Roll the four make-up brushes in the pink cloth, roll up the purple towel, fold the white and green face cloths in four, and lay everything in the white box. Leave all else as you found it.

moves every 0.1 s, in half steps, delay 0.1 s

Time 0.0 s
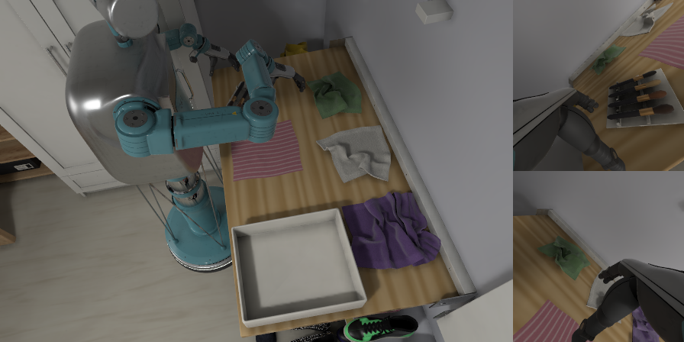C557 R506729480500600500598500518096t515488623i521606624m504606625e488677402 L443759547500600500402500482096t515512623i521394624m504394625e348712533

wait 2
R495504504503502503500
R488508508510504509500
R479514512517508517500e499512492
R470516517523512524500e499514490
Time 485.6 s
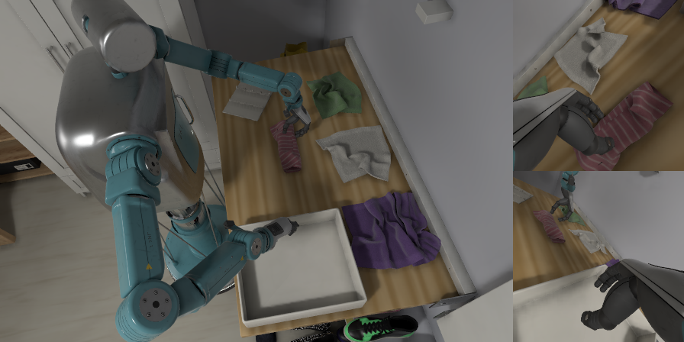C557 R494748350499599510582495557050t515514624i521579625m504580625e437664283 L511770465447584491416446495039t515480624i521426625m504425625e450709499

L508508506498502530500t500494499i500504499m500501499
L508508506499502526500t499500500i500501500m500501500
L504508505499502520500t500495499i500503499m500503500
L501510504500502511500t500501501i500500501m500501501
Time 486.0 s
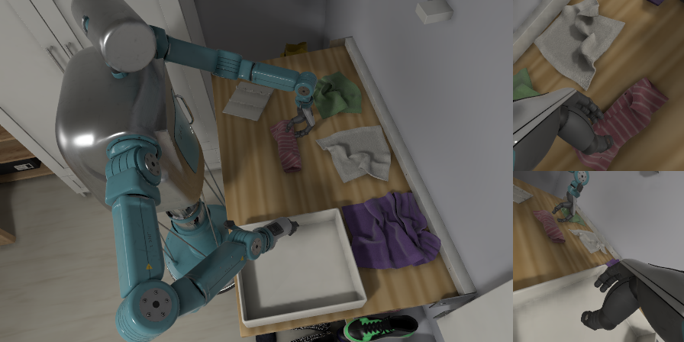C557 R494749350499599510582495557050t515514624i521579625m504580625e437664283 L512771466431572491428431498035t515477624i521429625m504426625e460701488

L501512504t500498500i500501500
L501514502t500493499i500504500m500501500
L500516500t500501500i500499500m500502500
L498514501
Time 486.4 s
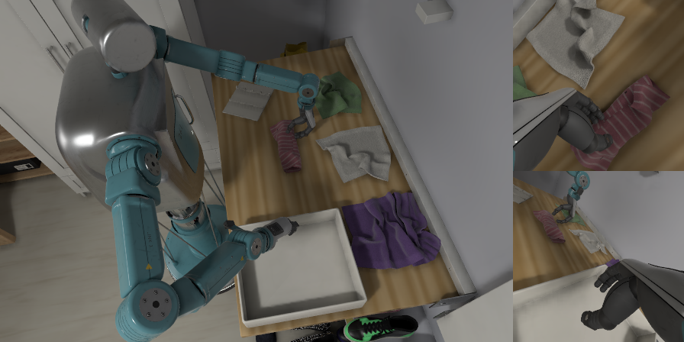C557 R494748350499599510582495557050t515514624i521579625m504580625e437664283 L512774467430571491429430498028t515473624i521431625m504428625e461700484

L500512500
Li500499500
hold
hold
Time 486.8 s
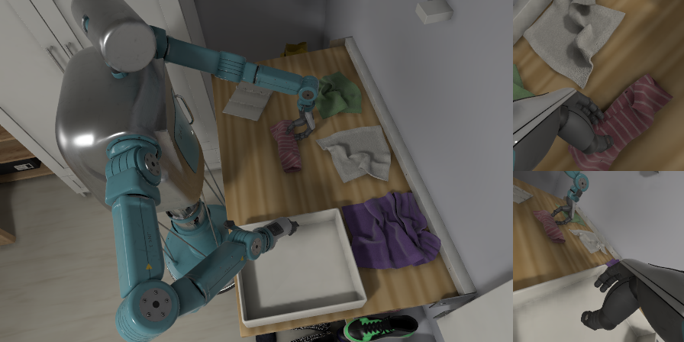C557 R494748350499599510582495557050t515514624i521579625m504580625e437664283 L512775467430571491429430498034t515478624i521429625m504429625e462700483

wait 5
L500504500
L498506501501500502500
L498508501
L498508501
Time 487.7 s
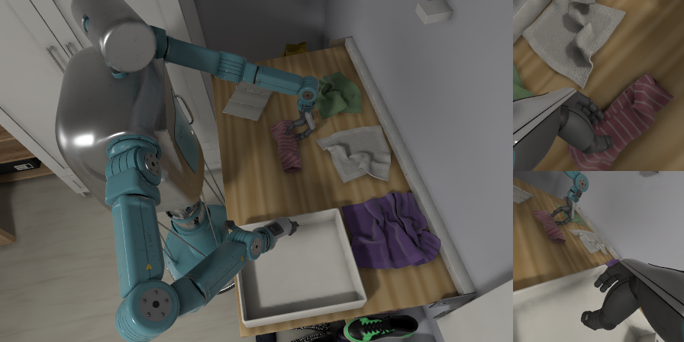C557 R494748350499599510582495557050t515514624i521579625m504580625e437664283 L512776467430571492429429498034t515478624i521429625m504429625e462699482

L496508499498500501500
L493508498
L491506499
L491504499
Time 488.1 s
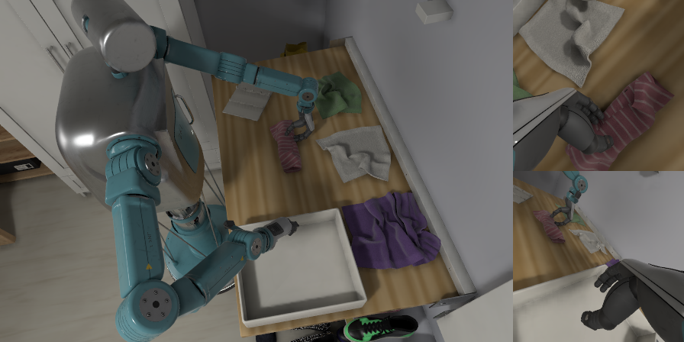C557 R494748350499599510582495557050t515514624i521579625m504580625e437664283 L511778466430570491429429499034t515478624i521429625m504429625e461700482

L492502501
L489502500
L489500500
L491500499
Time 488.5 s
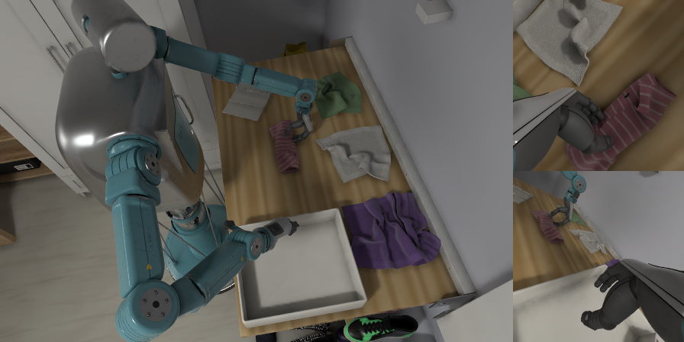C557 R494749350499599510582495557050t515514624i521579625m504580625e437664283 L509778466430570491429429499034t515478624i521429625m504429625e459703486

L493500498
hold
hold
Li500499501
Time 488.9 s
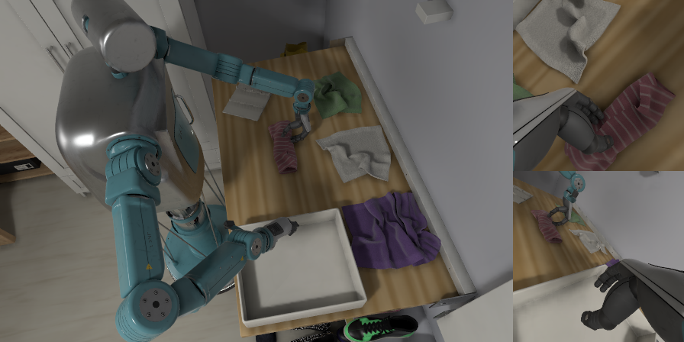C557 R494749350499599510582495557050t515514624i521579625m504580625e437664283 L508778466430570491429429499034t515478624i521429625m504429625e458704487

hold
hold
hold
hold
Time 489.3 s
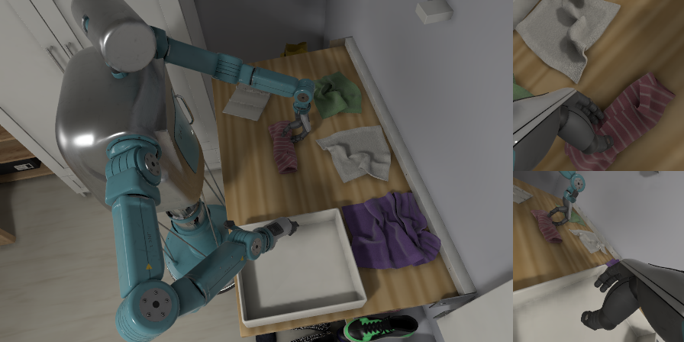C557 R494748350499599510582495557050t515514624i521579625m504580625e437664283 L508778466429570491429429499034t515478624i521428626m504429625e458704487

L498500501501500497500i501501499
L498500501502500493500t500499500i501502499m500501500
L498502501502500487500i500502499
L496502499501500485500t500498500i499502500m500502500
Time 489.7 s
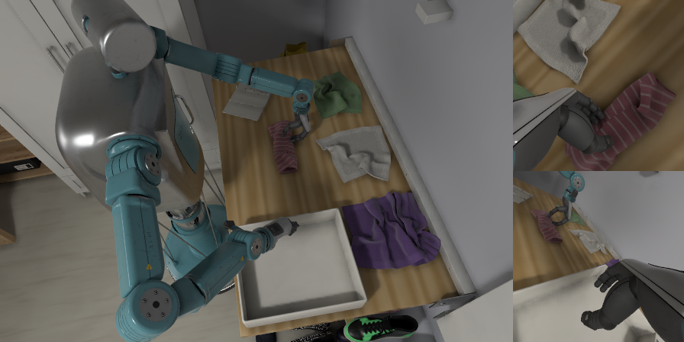C557 R494749350499599510582495557050t515514624i521579625m504580625e437664283 L508778466432573492427432498033t515477624i522429625m504429625e455707490

L496502499500498483500t500496500i499502500e473518537
L497502499500498483500t500498500i500501500m500502500
L497502499500500483500t500497500i500501500
L497502499500500483500t500493498i500504499m500503499
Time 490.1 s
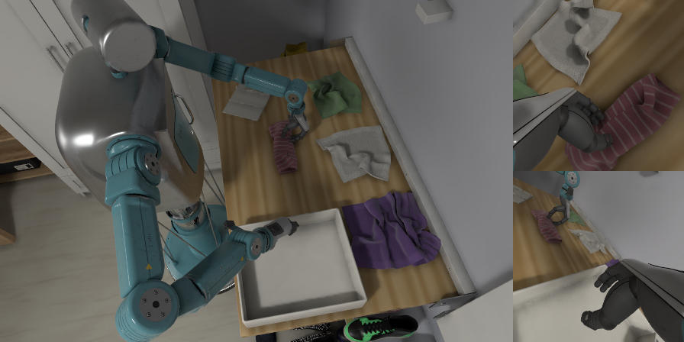C557 R494748350499599510582495557050t515514624i521579625m504580625e437664283 L507779466442581492419441497028t515474624i521431625m504431625e450710497

L498504501501498485500t500499500i500499500m500501500
L497504499501498485500t500496499i500502500m500502500
L498502501500500483500t500501501i500500501
L498502501500500483500
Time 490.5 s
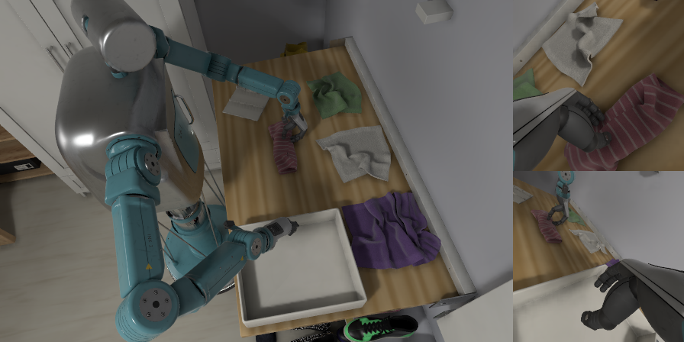C557 R494749350499599510582495557050t515514624i521579625m504580625e437664283 L507780466451587492413451496023t515471624i521432625m504433625e444713501

L498502501502500487500t500494499i500504499m500503499
L499502498501498491500t501486496i500509497m500505498
Lt501485496i500509498m500505499
L500500500499500498500t501491498
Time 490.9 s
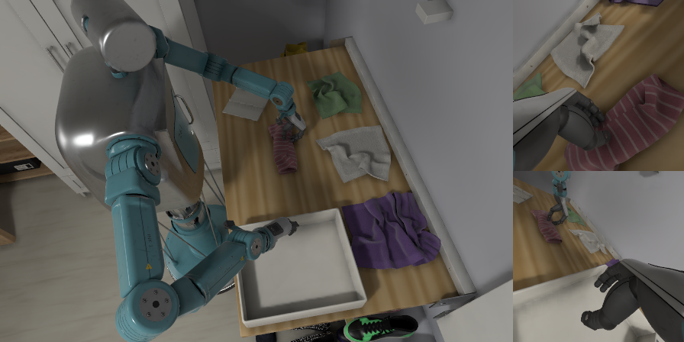C557 R494749350499599510582495557050t515514624i521579625m504580625e437664283 L508780466459591492409459495006t516460621i521440623m504438624e442715503

Lt499511503i500496502m500498502
Li500494502
hold
Lm500499500
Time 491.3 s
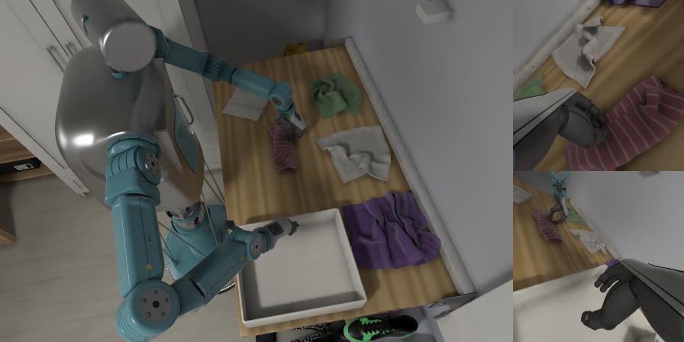C557 R494748350499599510582495557050t515514624i521579625m504580625e437664283 L508780466460591492409459496016t515468624i521437625m504436625e441715504

hold
Lt500499500i500501500m500501500
L500500500501500496500
L500500500501500491500
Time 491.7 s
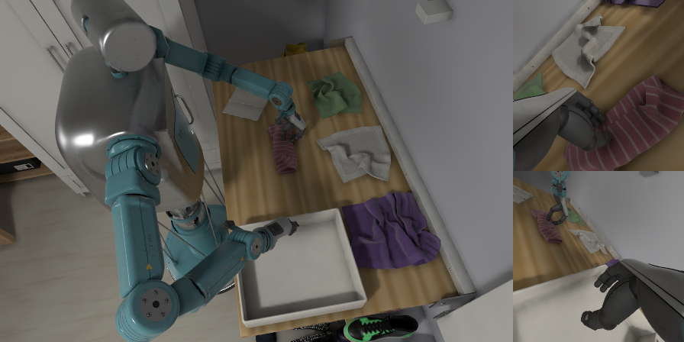C557 R494749350499599510582495557050t515514624i521579625m504580625e437664283 L508780466461592492408460495018t515470624i521437625m504436625e441715504

L496502501502498487500
L496502499500498483500t500499500i500501500m500501500
L497502499500500487500
L500502500m500501500
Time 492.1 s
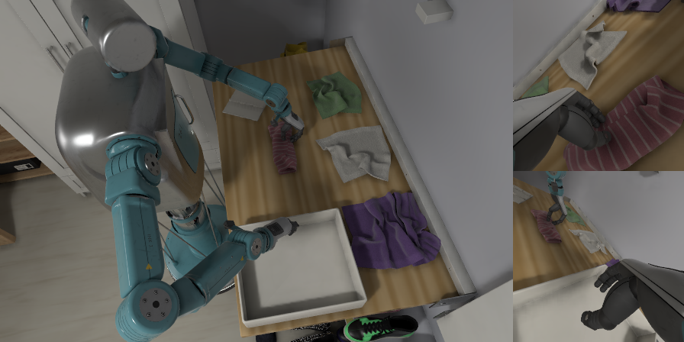C557 R494748350499599510582495557050t515514624i521579625m504580625e437664283 L507781466470595493405470495016t515469624i521438625m504438625e437717506

L504504501t500498500i500501500
L506502500499500504500t501491498i500506499m500503499
L506502500499500509500t502484495i500510497m500506498
L506502500500500511500t502481493i499512495m500507497
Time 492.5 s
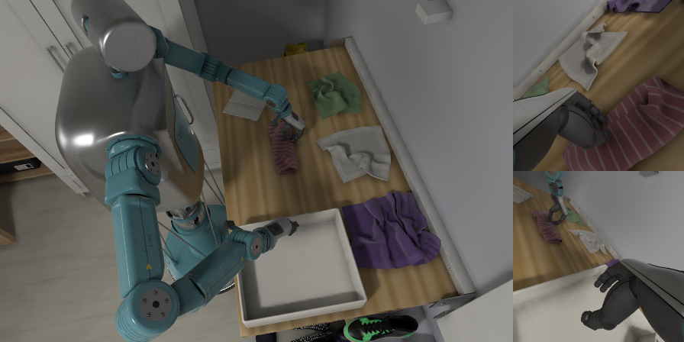C557 R494748350499599510582495557050t515514624i521579625m504580625e437664283 L508781466467594492406467495005t516462623i521443624m504440625e438716505

L509502501500500513500t501486495m500506498
L509500501499502515500i500507498
L509500501499502515500
L506500500500500513500i500507498
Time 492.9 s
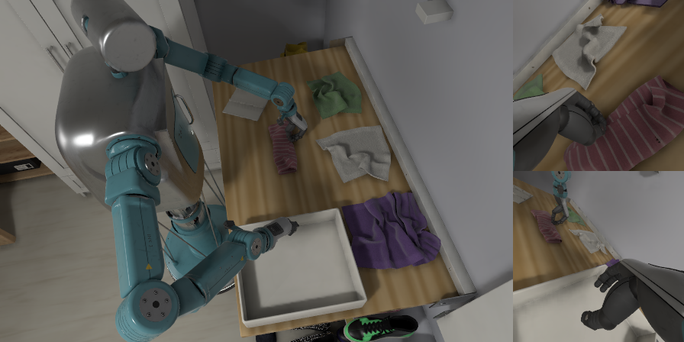C557 R494749350499599510582495557050t515514624i521579625m504580625e437664283 L510781466457590492410457496000t515454620i521446624m504446623e444714501

Lt502493497i499508497m500502499
L502500499499500503500
Lm500502500
hold
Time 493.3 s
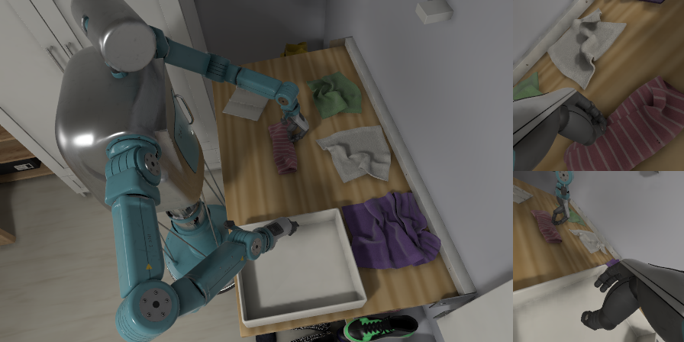C557 R494748350499599510582495557050t515514624i521579625m504580625e437664283 L510781466455589492411454496000t515454620i521446624m504447623e445713500

L500500500t502492497
Lm500502499
Li500509497
hold
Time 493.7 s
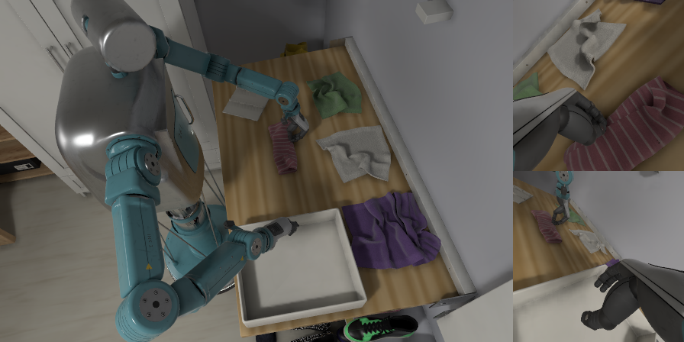C557 R494748350499599510582495557050t515514624i521579625m504580625e437664283 L510781466455589492411455496000t515454621i521446624m504447623e445713500

hold
Lt502491497m500502500
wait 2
L500496500t502490496i498510496m500503499
L500494500
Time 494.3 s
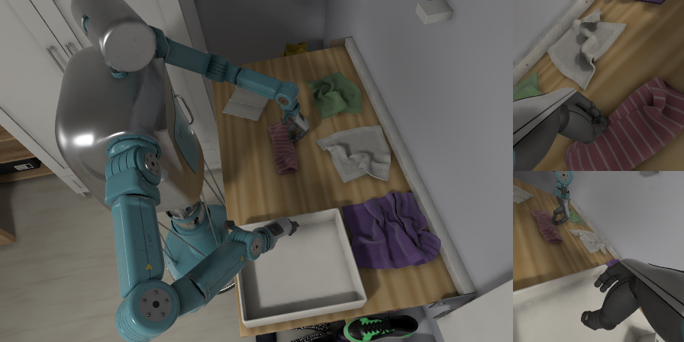C557 R494749350499599510582495557050t515514624i521579625m504580625e437664283 L510781466455589492411455496000t515454621i521446624m504448623e445713500

L498490501
L497488499
L497486499
L497486499
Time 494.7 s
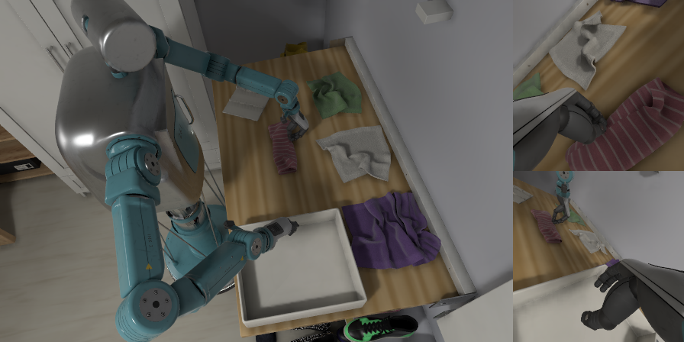C557 R494748350499599510582495557050t515514624i521579625m504580625e437664283 L509778466455589492411455496000t514454621i520446624m504448623e445713501

L500486500
L500488500t501506503i501500501m500500502
Lt501504503i501502501m500502502
Li501503501
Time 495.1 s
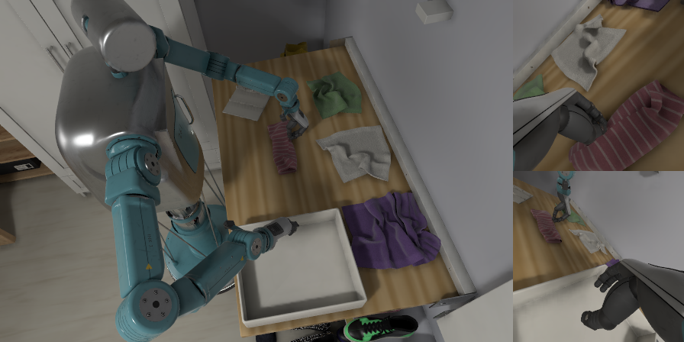C557 R494749350499599510582495557050t515514624i521579625m504580625e437664283 L509776466455589492411455496000t515458624i521446626m504449626e445713502

Lt500499501i500505500m500505500
L500500500t500496501i500506499
Li500506498
Lt501494499i500504499
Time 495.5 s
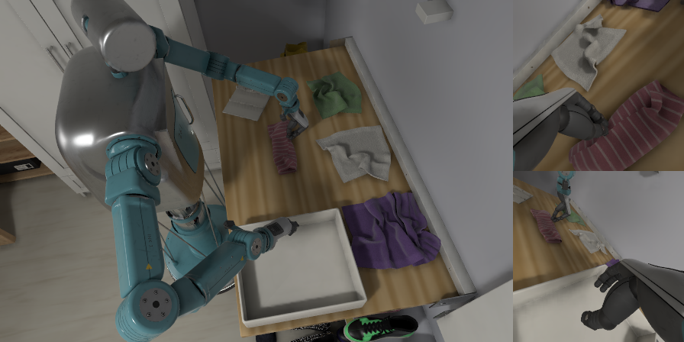C557 R494748350499599510582495557050t515514624i521579625m504580625e437664283 L509776466455589492411455496000t514458626i522449626m503451626e445713502

Lt501488496i499510496m501505498
Lt502481493i498514494m501507496
Lt503478490i497518492m501509495
Lt503478491i496516493
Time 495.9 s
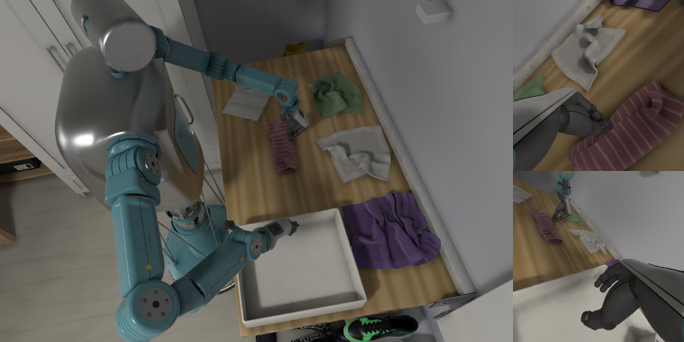C557 R494749350499599510582495557050t515514624i521579625m504580625e437664283 L509776466455589492411455496000t514454624i522450625m503453625e445713502

hold
Lt504481492
hold
hold
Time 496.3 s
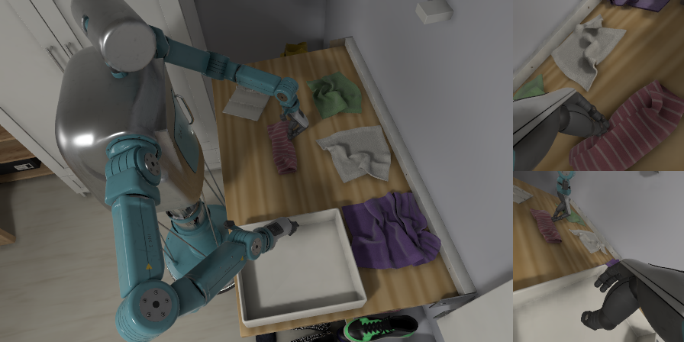C557 R494749350499599510582495557050t515514624i521579625m504580625e437664283 L509776466455589492411455496000t513454624i523452625m502453625e445713502

hold
hold
hold
hold
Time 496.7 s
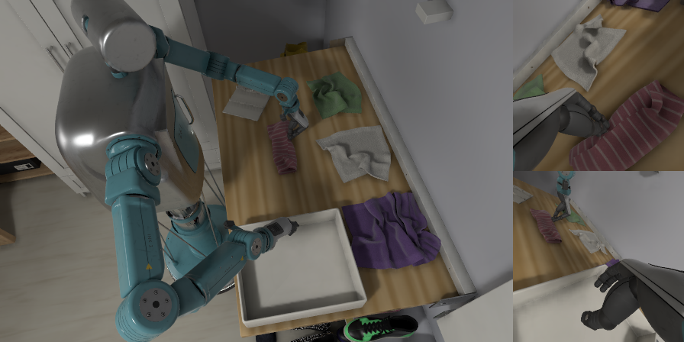C557 R494749350499599510582495557050t515514624i521579625m504580625e437664283 L509776466455589492411455496000t513454624i523452625m502453625e445713502

Lt504481492
hold
hold
hold
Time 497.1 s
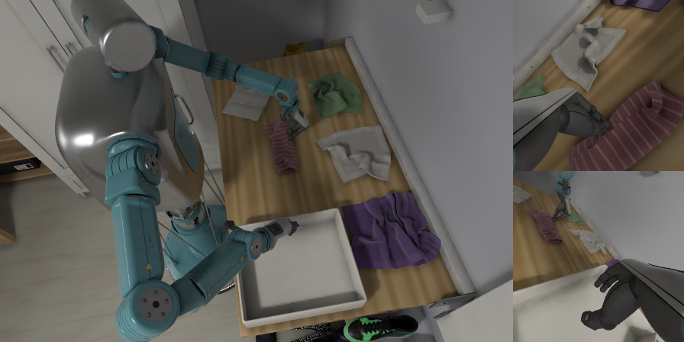C557 R494748350499599510582495557050t515514624i521579625m504580625e437664283 L509776466455589492411455496000t513454624i523452625m502453625e445713502

hold
hold
hold
hold
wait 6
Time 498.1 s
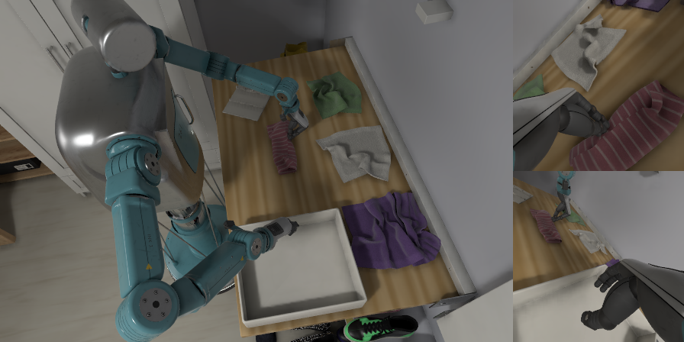C557 R494748350499599510582495557050t515514624i521579625m504580625e437664283 L509776466455589492411455496000t513454624i523452625m502453625e445713502

hold
hold
hold
hold
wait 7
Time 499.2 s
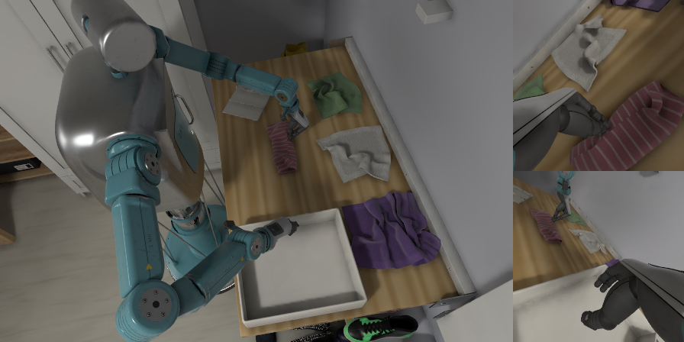C557 R494749350499599510582495557050t515514624i521579625m504580625e437664283 L509776466455589492411455496000t513454624i523452625m502453625e445713502

hold
hold
hold
hold
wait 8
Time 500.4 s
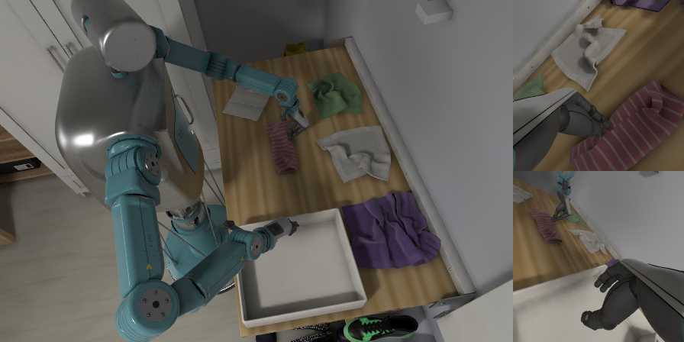C557 R494749350499599510582495557050t515514624i521579625m504580625e437664283 L509776466455589492411455496000t513454624i523452625m502453625e445713502

hold
hold
hold
hold
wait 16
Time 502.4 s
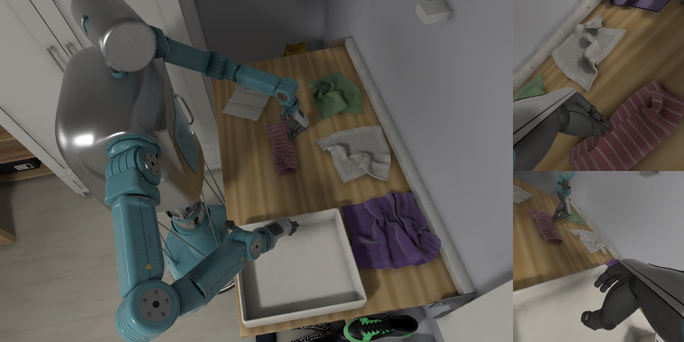C557 R494748350499599510582495557050t515514624i521579625m504580625e437664283 L509776466455589492411455496000t513454624i523452625m502453625e445713502

hold
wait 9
L501498502501500502500t504483493i496513494m502506497
L501494502499500504500t503490496i497508497m502503498
L499490504499500509500t502504500i498497500m502494500
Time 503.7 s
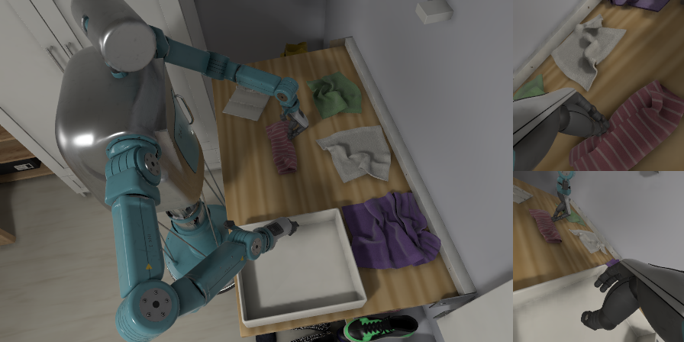C557 R494748350499599510582495557050t515514624i521579625m504580625e437664283 L509776466454588492412453496000t514452624i524454624m503453625e445712502

L498490507500500511500i498495501m501496500
L499490509500502511500t502510501i499492500m500492500
L501492508500502511500t502506501i499497500m500497500
L500494511500500513500t502511501i499493500m500493500
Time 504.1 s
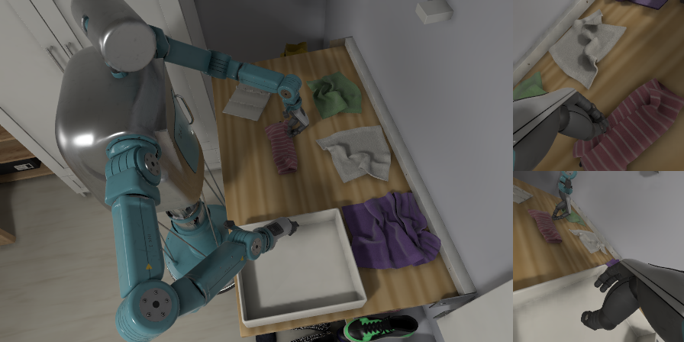C557 R494748350499599510582495557050t515514624i521579625m504580625e437664283 L509774468448585492415447497000t514457624i522447625m504447625e448710501

L498496513499500515500t501504500i499498500m501498500
L497496514500500517500t500508500i500493500m500493500
L496496512499502515500t500503500i500497500m500497500
L496496512498502513500t500507500i500492500m500493500
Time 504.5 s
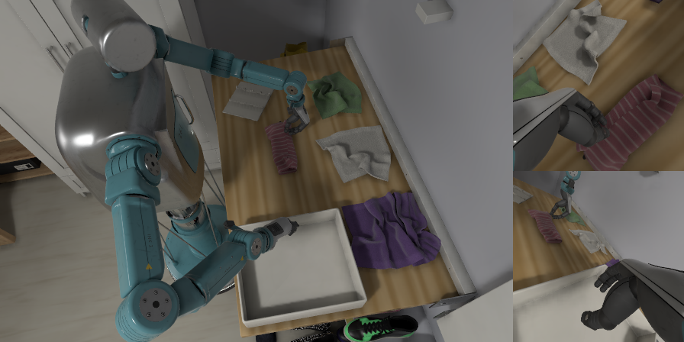C557 R494748350499599510582495557050t515514624i521579625m504580625e437664283 L508773470439579492421438497009t515465624i521442625m504441625e452707499

L493498511498500511500t500508500i500491500m500492500
L494500506500500506500t500508500
L492502503
L492506501501500502500m500498500
